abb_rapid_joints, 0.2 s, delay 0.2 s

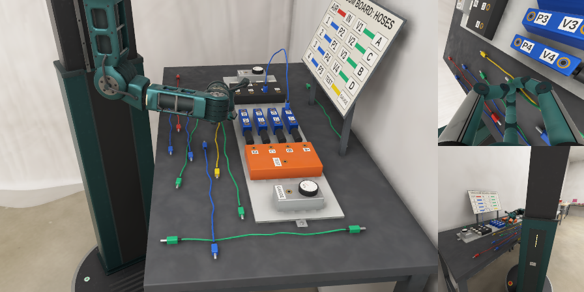R joints -48 -8 93 80 -97 80, 74 299 58, -52 39 -76, 66 -37 -65, 2, tips 0 1 144, 11 6 151, -12 7 151. Torso joints 774. Base. Camera 1010 -271 647, -72 43 -54, 52 86 0
MoveAbsJ [-48.4,-8.4,93.2,79.9,-97.3,79.6], vmax, fine, tool0;
g_MoveTo 1.6;
Set_thumb [0.0,1.1,144.1];
Set_index [10.8,6.3,151.5];
Set_middle [-11.9,6.9,151.3];
Set_torso [774.1];
Set_base [0.0,0.0,0.0];

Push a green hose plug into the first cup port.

MoveAbsJ [-52.4,-1.4,109.3,61.8,-109.2,80.6], vmax, fine, tool0;
g_MoveTo 32.6;
Set_thumb [0.0,15.8,133.5];
Set_index [-26.1,-14.7,117.5];
Set_middle [24.1,-14.1,118.3];
Set_base [0.2,0.0,0.0];
